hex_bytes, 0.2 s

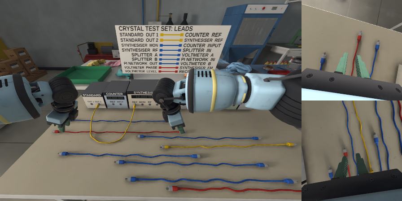R 133 376 302, 42 91 1, 1 0 -100, 24. L -385 375 311, -42 91 0, -1 0 100, 24. Base. Head 0 37. Camera 445, 0 60 80, 100 0 0

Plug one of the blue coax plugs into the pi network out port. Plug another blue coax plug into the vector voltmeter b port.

800800800800800800C8A800800800800800800C887FF6BB801800800
